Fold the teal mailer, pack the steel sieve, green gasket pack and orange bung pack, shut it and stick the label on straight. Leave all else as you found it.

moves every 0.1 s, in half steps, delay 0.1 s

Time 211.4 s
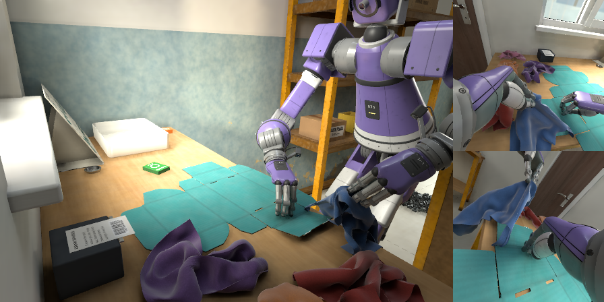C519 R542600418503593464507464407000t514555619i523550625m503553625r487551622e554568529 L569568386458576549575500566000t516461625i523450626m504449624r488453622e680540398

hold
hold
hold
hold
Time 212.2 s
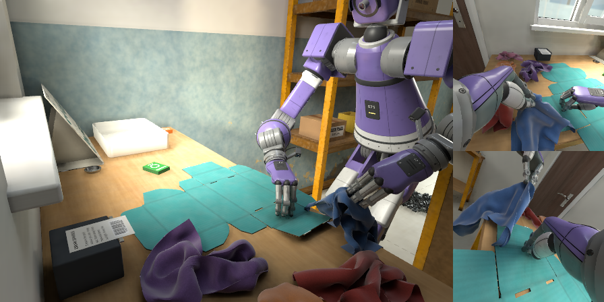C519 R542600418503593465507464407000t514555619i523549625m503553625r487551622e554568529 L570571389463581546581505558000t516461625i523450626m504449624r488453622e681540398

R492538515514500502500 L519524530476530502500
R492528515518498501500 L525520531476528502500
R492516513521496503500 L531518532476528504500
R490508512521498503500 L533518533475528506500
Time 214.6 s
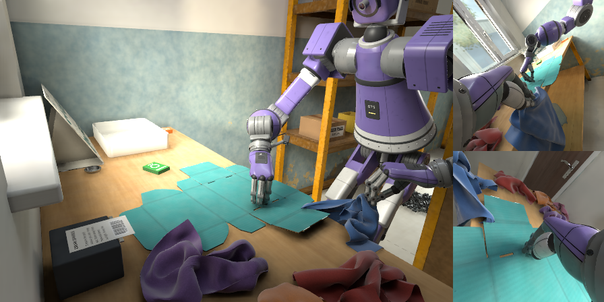C519 R528600432499599490493490401000t514555619i522546624m504550624r487551622e548563532 L594585412455588517583548470000t515459625i523449626m505448624r488453622e702543418

Ri497488494
hold
hold
R500540514
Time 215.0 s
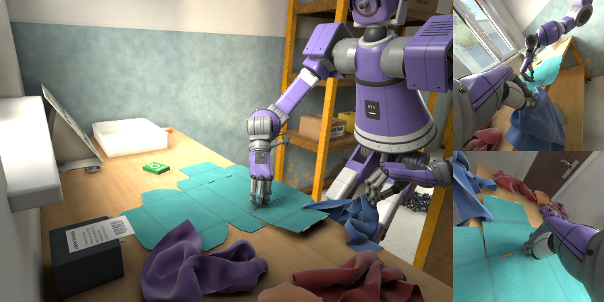C519 R528600432499599490493490401000t514555619i522545623m504550624r487551622e548563531 L594585412455588517583548470000t515459625i523449626m505448624r488453622e702543418

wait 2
Ri497489494
hold
R500542512 L505498495
Ri498488494 L509498495
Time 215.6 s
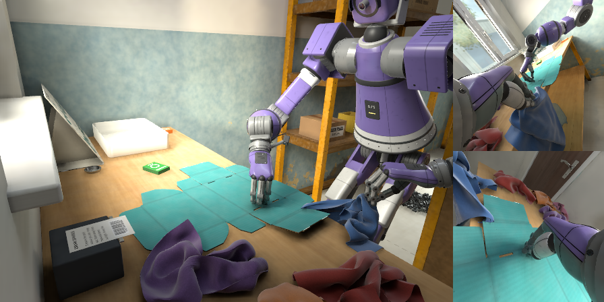C519 R528600432499599490493490401000t514555619i521545623m504550624r487551622e548563532 L594585412455588517583548470000t515459625i523449626m505448624r488453622e702543418

L511498494
L511498494
L511498494
L511498494
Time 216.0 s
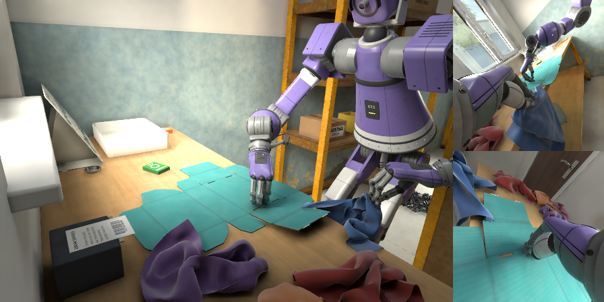C519 R528600432499599490493490401000t514555619i521545623m504550623r487551622e548563532 L596585411455588517583548470000t515457625i523448626m505447624r488453622e704543420

L511498494
L512500496
L511496494
L511498494
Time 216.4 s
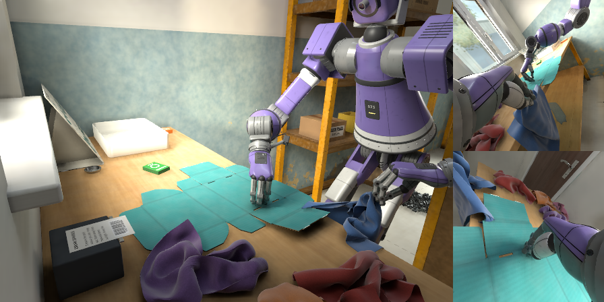C519 R528600432499599490493490401000t514555619i521545623m504550623r487551622e548563532 L599584411455588517583548470000t514456624i523448626m505447624r488453622e705542422

L511498494
L513498492
L513496492
L515496492
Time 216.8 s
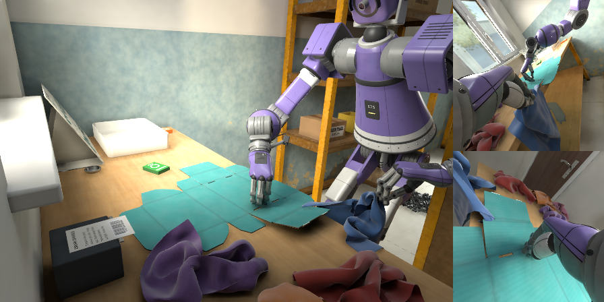C519 R528600432499599490493490401000t514555619i521545623m504550623r487551622e548563532 L601584410455588517583548470000t513455624i522453625m505446625r488453622e706542423

L513498492i496518491
L510500497t506478488
L508500497
L508498497
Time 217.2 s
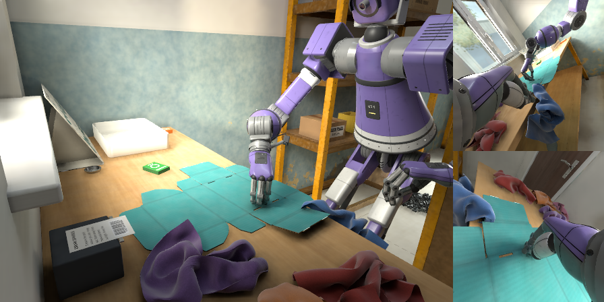C519 R528600432499599490493490401000t514555619i521545623m504550623r487551622e548563531 L604583409456588517583547470000t512449622i521454624m505446625r488453622e708542425

L507498495t505488494i498507496m500506497r500496500
L507500495
L507500495
L507500495t507478488i499513493m501510495e507494503
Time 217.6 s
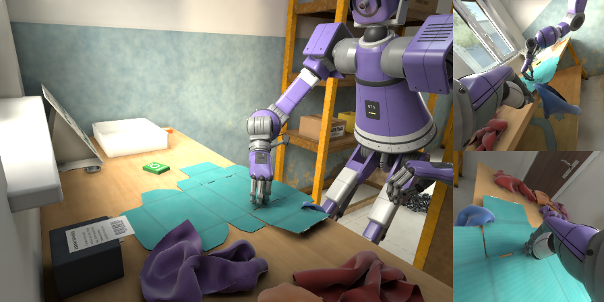C519 R528600432499599490493490401000t514555619i521545623m504550623r487551622e548563532 L606583408456588517583547470000t511450621i520454624m504445626r488450622e709541426

L510500497m501510495e509492505
L510498497
L508498497
L507500495
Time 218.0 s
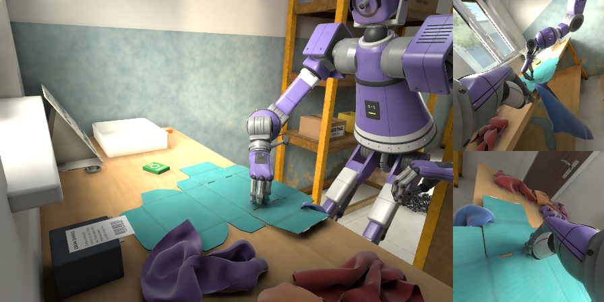C519 R528600432499599490493490401000t514555619i521545623m504550623r487551622e548563532 L609582408456588517583547470000t512449621i521455623m504445626r488449622e710540427

L507500495
L507498495
hold
hold
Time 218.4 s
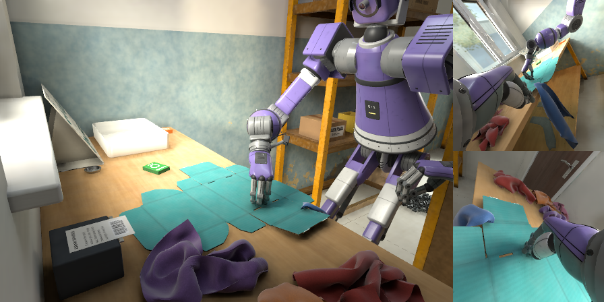C519 R528600432499599490493490401000t514555619i521545623m504550623r487551622e548563532 L611582407456588517583547470000t512449621i521455623m504445626r488449622e711540428

hold
hold
hold
hold
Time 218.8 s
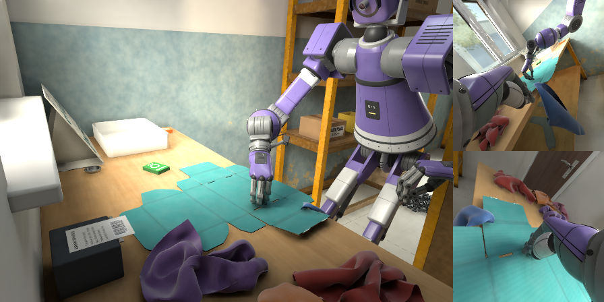C519 R528600432499599490493490401000t514555619i521545623m504550623r487551622e548563532 L611582407456588517583547470000t512449621i521455623m504445626r488449622e711540428

L496502501
hold
hold
L498500498
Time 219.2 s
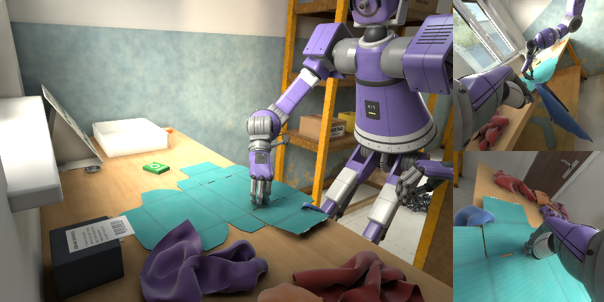C519 R528600432499599490493490401000t514555619i521545623m504550623r487551622e548563532 L610582407456588517583547470000t512449621i521455623m504445626r488449622e711540428

hold
hold
hold
hold
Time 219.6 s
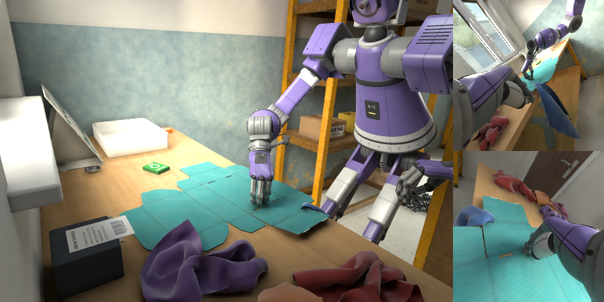C519 R528600432499599490493490401000t514555619i521545623m504550623r487551622e548563532 L611582407456588517583547470000t512449621i521455623m504445626r488449622e711540428

hold
hold
hold
hold
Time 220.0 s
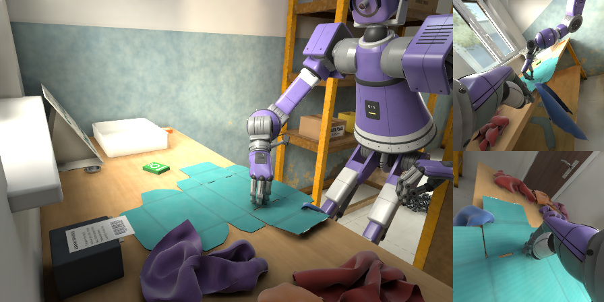C519 R528600432499599490493490401000t514555619i521545623m504550623r487551622e548563532 L611582407456588517583547470000t512449621i521455623m504445626r488449622e711540428

hold
hold
hold
hold
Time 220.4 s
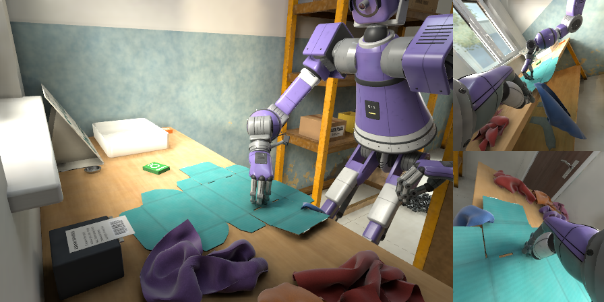C519 R528600432499599490493490401000t514555619i521545623m504550623r487551622e548563532 L611582407456588517583547470000t512449621i521455623m504445626r488449622e711540428

hold
hold
hold
hold
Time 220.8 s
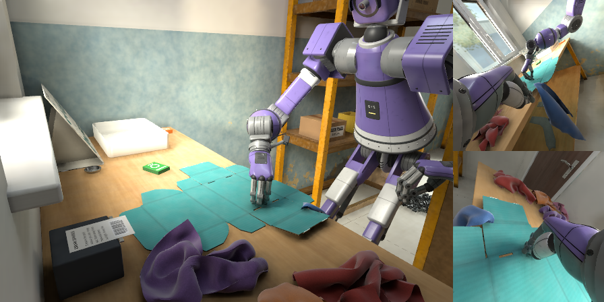C519 R528600432499599490493490401000t514555619i521545623m504550623r487551622e548563532 L611582407456588517583547470000t512449621i521455623m504445626r488449622e711540428

hold
hold
hold
hold
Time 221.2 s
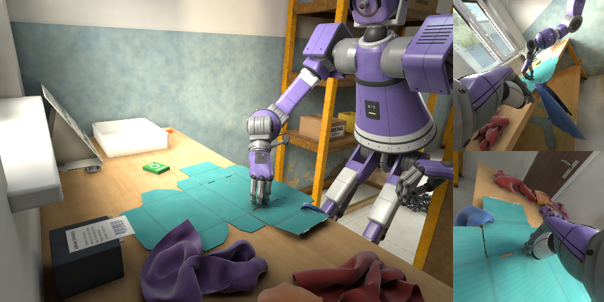C519 R528600432499599490493490401000t514555619i521545623m504550623r487551622e548563532 L611582407456588517583547470000t512449621i521455623m504445626r488449622e711540428

hold
hold
hold
hold
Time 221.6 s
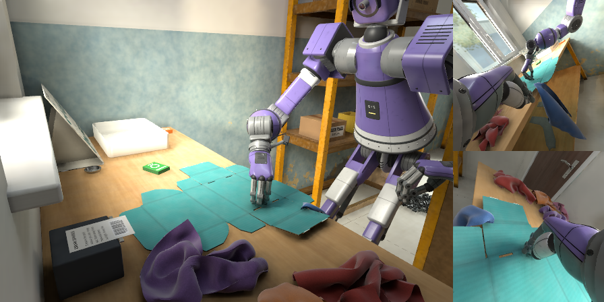C519 R528600432499599490493490401000t514555619i521545623m504550623r487551622e548563532 L611582407456588517583547470000t512449621i521455623m504445626r488449622e711540428

hold
hold
hold
hold
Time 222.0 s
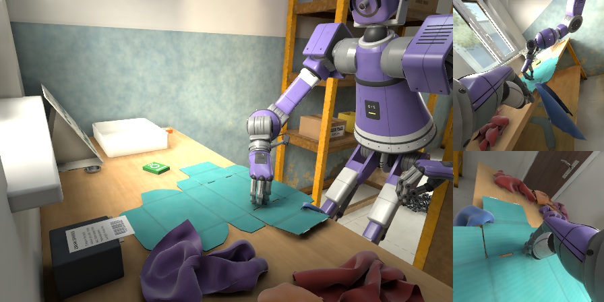C519 R528600432499599490493490401000t514555619i521545623m504550623r487551622e548563532 L611582407456588517583547470000t512449621i521455623m504445626r488449622e711540428

hold
hold
hold
hold
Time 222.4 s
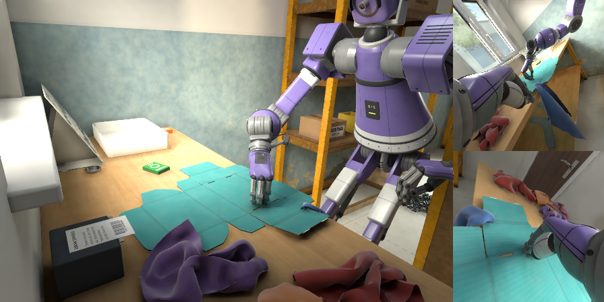C519 R528600432499599490493490401000t514555619i521545623m504550623r487551622e548563532 L611582407456588517583547470000t512449621i521455623m504445626r488449622e711540428

hold
hold
hold
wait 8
L489512506490510503500t506481490i498511495m501509496r500499500
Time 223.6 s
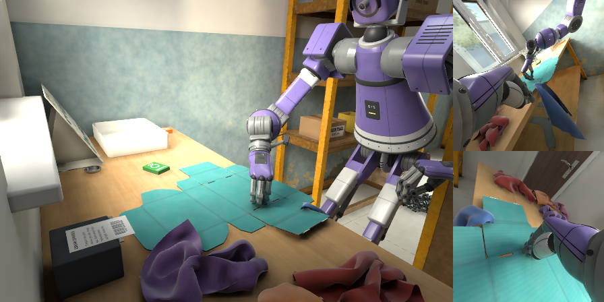C519 R528600432499599490493490401000t514555619i521545623m504550623r487551622e548563532 L611582407456588517583547470000t512449621i521455623m504445626r488449622e711540428

L478520514481520509500t505492496i499504498m500506497r500498500
L474524514477524512500t503510502i500491501m500497499r500492500
L474524514477524512500t502512503i499490502m500500499r500496500
L476524516477526512500t503517503i500489501m500495500r500493500
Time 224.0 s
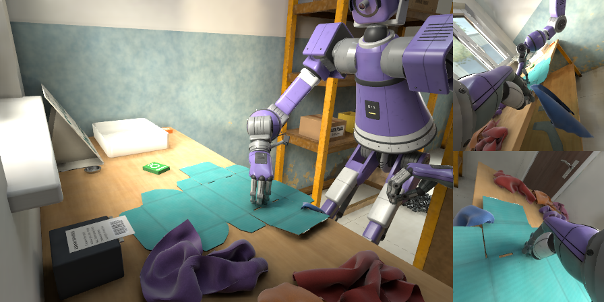C519 R528600432498599490493490401000t514555619i521545623m504550623r487551622e548563532 L606586410451587511573547450000t512451621i521452623m504444625r488444622e707544427

L476524516477526512500t503513504i500491503m500499501r500498500
L476526516477526512500t504518504i501487502m500494500r500493500
L474526516476526512500t502507501i500494501m500498500r500498500
L476524516476528512500t500508500i500491500m500493500r500493500
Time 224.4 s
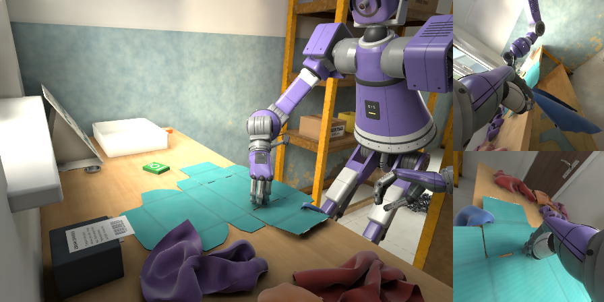C519 R528600432498599490493490401000t514555619i521545623m504550623r487551622e548563532 L601591414445584506557542429012t515467624i522441625m504439625r487438622e702549425

L476524514476528512500t500502500i499497500m500498500r500499500e478514485
L476524514476526512500t500506500i500493500m500494500r500494500e478512485
L476524514477526512500t500502500i500498500m500498500r500498500
L476526514477526512500t500507500i500493500m500493500r500493500
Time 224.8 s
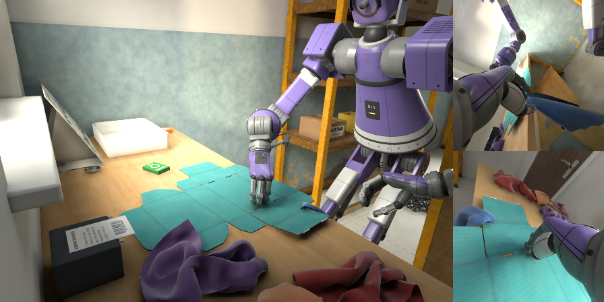C519 R528600432498599490493490401000t514555619i521545623m504550623r487551622e548563531 L596596417439579503537532413023t515472624i521434625m504434625r487433622e697552422

L476524514477526512500t500503500i500498500m500498500r500498500
L476524516476526512500t500507500i500493500m500493500r500493500
L476526514476526512500t500502500i500498500m500498500r500498500
L476526514477526512500t500507500i500493500m500493500r500493500
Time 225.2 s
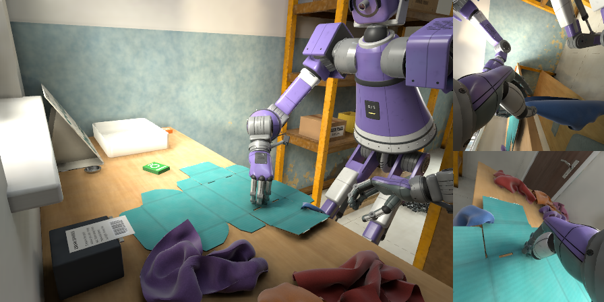C519 R528600432498599490493490401000t514555619i521545623m504550623r487551622e548564531 L591601420432573502517517403034t515478624i521428625m504428625r487428622e691556420

L476524514479526511500t500503500i500498500m500498500r500498500
L476524514479524511500t500508500i500493500m500493500r500493500
L476524514479522509500t500507500i500494500m500494500r500494500
L485516508487514506500
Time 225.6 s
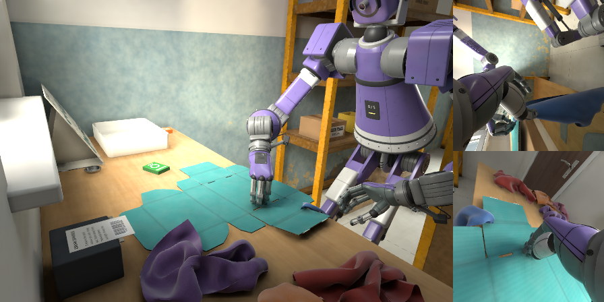C519 R528600432498599490493490401000t514555619i521545623m504550623r487551622e548564532 L586606424427568503497502400048t515485624i521422625m504422626r487421622e685559419

hold
hold
hold
hold
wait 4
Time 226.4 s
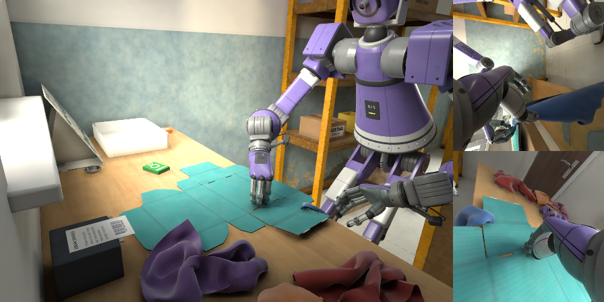C519 R528600432498599490493490401000t514555619i521545623m504550623r487551622e548564532 L585607424426567504495500400053t515487624i521419625m503419626r487419622e685560419

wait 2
L493522505498484502500
L486544512499468506500
L484550515499464506500
L482546513499466506500
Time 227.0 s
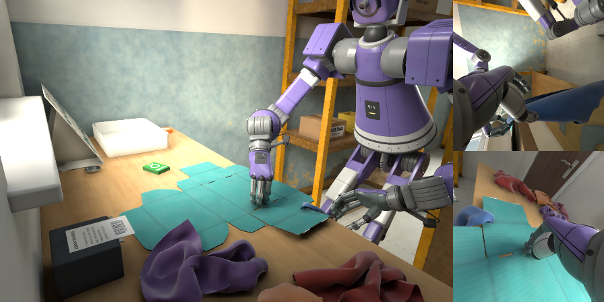C519 R528600432498599490493490401000t514555619i521545623m504550623r487551622e548564531 L583613426424565490513500401053t515487624i521419625m504419626r487419622e687563428

L480542513499472504500
L479536511501478504500
L477530510500484502500
L475526506500490502500t501498500i500501500m501501500r500501500
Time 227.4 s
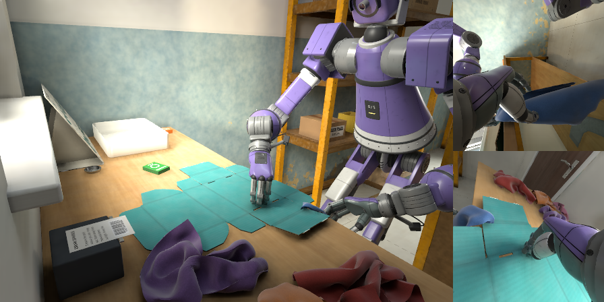C519 R528600432498599490493490401000t514555619i521545623m504550623r487551622e548564531 L579621428425562477530500405053t515487624i521419625m504419626r487419622e686568437

L465520499t500499500
L456518491r500502500
L447514482t500495500i500503500m500502500r500506500
L444512478t500499500i500501500m500501500r500501500
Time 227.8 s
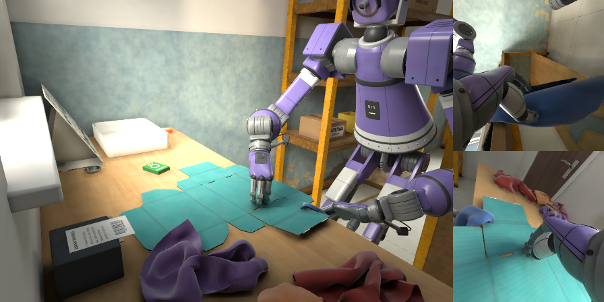C519 R528600432498599490493490401000t514555619i521545623m504550623r487551622e548564531 L570625426425562476531501405050t515486624i521421625m504421626r487421622e677572437

L463506485
hold
L498502498
Lt500498500i500503500m500503500r500503500
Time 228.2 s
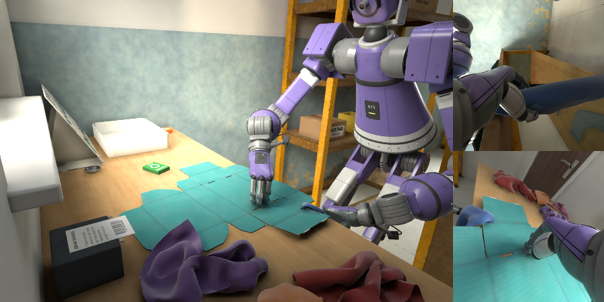C519 R528600432498599490493490401000t514555619i521545623m504550623r487551622e548563532 L566625424425562476531501405049t515485624i521421625m504421626r487421622e673573435

Lt500495500i500505500m500505500r500505500
Lm500505500r500506500
Lt500496500i500505500m500505500r500506500
Lt500496500i500505500m500505500r500506500
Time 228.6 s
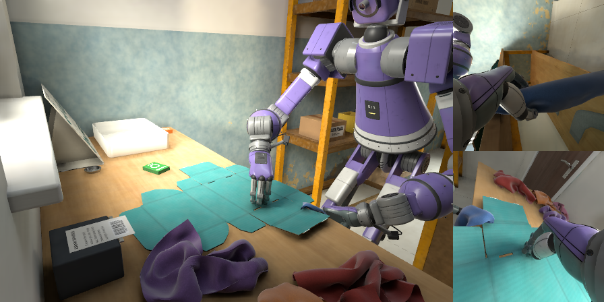C519 R528600432498599490493490401000t514555619i521545623m504550623r487551622e548564532 L566625424425562476531501405039t515480624i521427625m504427626r487427622e673573435

Lm500505500r500506500
Lt500496500i500505500m500505500r500506500
Lt500496500i500505500m500505500r500506500
Lt500496500m500505500r500506500
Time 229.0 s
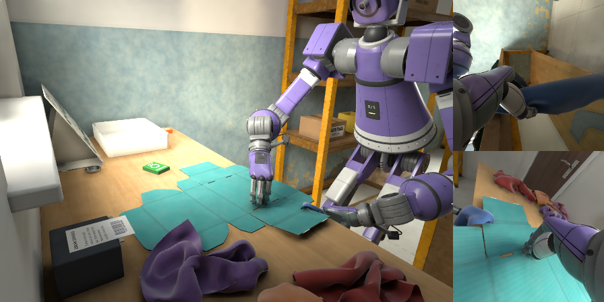C519 R528600432498599490493490401000t514555619i521545623m504550623r487551622e548564532 L566625424425562476531501405028t515476624i521433625m504433626r487435622e673573435

Lt500496500i500505500m500506500r500506500
Lt500496500i500505500m500506500r500506499
Lt500496500i500505500m500506500r500506499
Lt500495500i500505500m500506500r500506500
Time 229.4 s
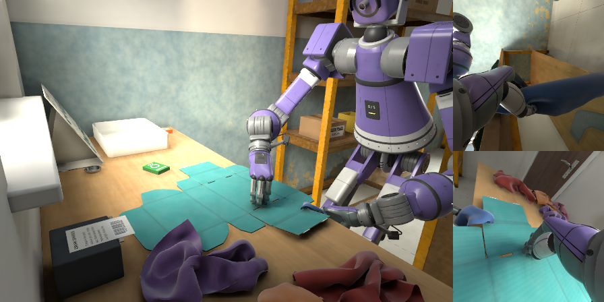C519 R528600432498599490493490401000t514555619i521545623m504550623r487551622e548564532 L566625424425562476531501405017t515472624i521439625m504440626r487442621e673573435

Lt500495500i500505500m500506500r500505500
Lt500495500i500505500m500506500r500505500
Lt500495500i500505500m500506500r500506500
Lt500495500i500505500m500506499r500505500
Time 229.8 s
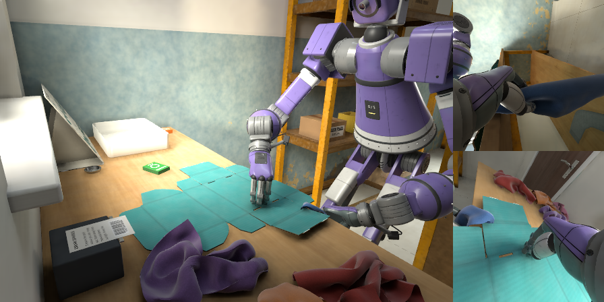C519 R528600432498599490493490401000t514555619i521545623m504550623r487551622e548564532 L566625424425562476531501405005t515466624i521444626m504448626r487448622e673573435

Lt500495500i500506500m500506499r500505500
Lt500494499i500506499
Lt500493499i500507498
Lt501489497i499506498m500504498
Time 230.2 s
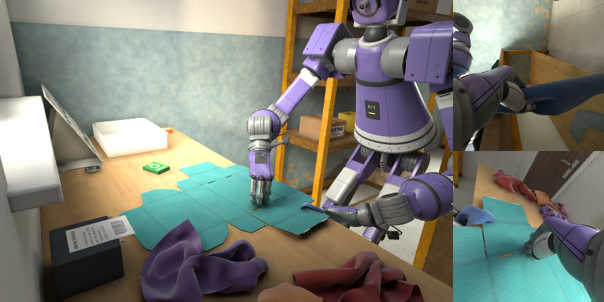C519 R528600432498599490493490401000t514555619i521545623m504550623r487551622e548564531 L566625424425562476531501405001t515466625i522449626m504450627r487453622e673573435

Lt502478492i498512495m500507496
Lt504467486i498518492m501511494
Lt504465484i498520491
Lm501512493
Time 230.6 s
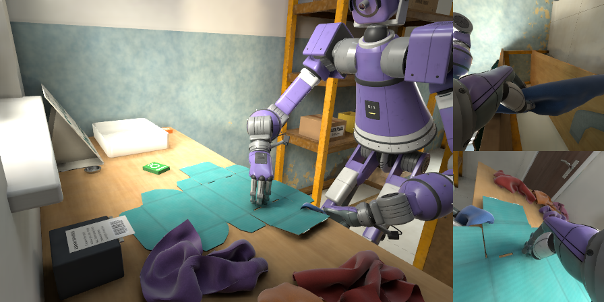C519 R528600432498599490493490401000t514555619i521545623m504550623r487551622e548564532 L566625424425562476531501405000t515464625i520449626m506449627r487453622e673573435

hold
hold
hold
hold
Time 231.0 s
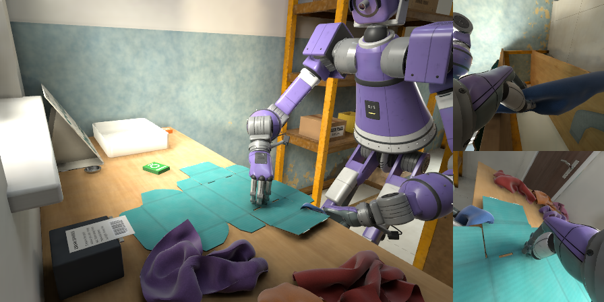C519 R528600432498599490493490401000t514555619i521545623m504550623r487551622e548564531 L566625424425562476531501405000t516465625i522450626m509449627r487453622e673573435

hold
hold
hold
R500538512 L502498502
